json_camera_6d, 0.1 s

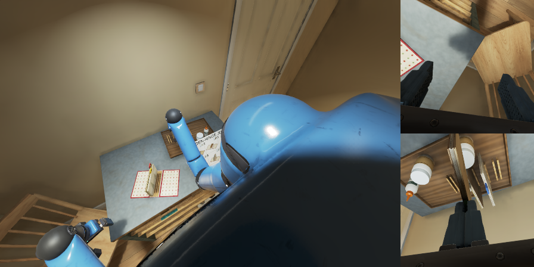R -132 -27 832, -5 23 97, -97 21 -10, 4. L -431 419 561, -14 52 84, -68 57 -47, 94. Base. Head -50 50. Camera 902, 0 -64 -77
{"right": {"position": [-0.132, -0.027, 0.832], "rotation": [0.224, 0.951, -0.212, -0.973, 0.208, -0.098], "gripper": 0.004}, "left": {"position": [-0.431, 0.419, 0.561], "rotation": [0.720, 0.637, -0.275, -0.679, 0.567, -0.466], "gripper": 0.094}, "base": [0.000, 0.000, 0.000], "head": [-0.873, 0.879]}

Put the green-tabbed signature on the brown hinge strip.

{"right": {"position": [-0.153, 0.015, 0.810], "rotation": [0.186, 0.958, -0.218, -0.982, 0.175, -0.070], "gripper": 0.004}, "left": {"position": [-0.431, 0.419, 0.561], "rotation": [0.720, 0.637, -0.275, -0.679, 0.567, -0.466], "gripper": 0.094}, "base": [0.000, 0.000, 0.000], "head": [-0.872, 0.879]}
